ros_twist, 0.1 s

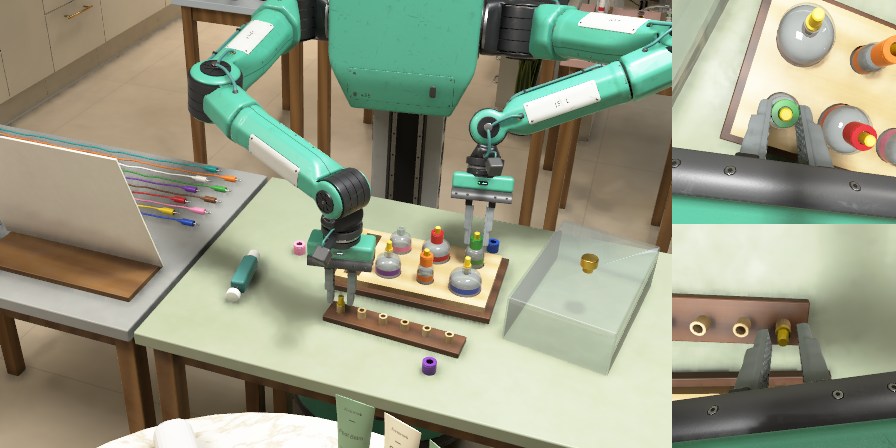R 694 -15 46, 0 0 -100, 2 -100 0, 24. L 510 206 82, 41 1 -91, 2 -100 0, 23. Base. Camera 1887 216 959, -83 -17 -53, -21 98 1

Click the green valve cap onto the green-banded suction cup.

right_twist: {linear: {x: 0.000, y: 0.000, z: 0.000}, angular: {x: 0.00, y: 0.00, z: 0.00}}
right_gripper: {position: 0.007}
left_twist: {linear: {x: 0.000, y: 0.000, z: 0.000}, angular: {x: 0.00, y: 0.00, z: 0.00}}
left_gripper: {position: 0.040}
cmd_vel: {linear: {x: 0.000, y: 0.000}, angular: {z: 0.00}}
